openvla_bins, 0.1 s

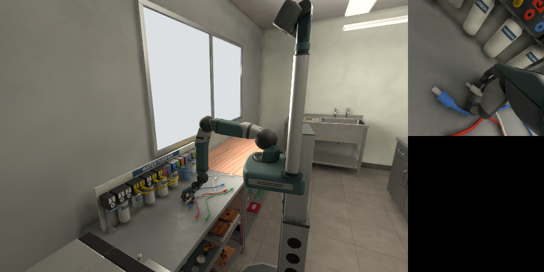R -111 462 1327, 1 98 20, -85 -10 52, 10, tips 17 29 106, 18 64 108, 6 43 75. Base. Camera 768, -4 -97 -25

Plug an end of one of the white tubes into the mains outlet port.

128 128 128 128 128 128 23 128 129 128 128 128 128 128 128 128 128 128 128
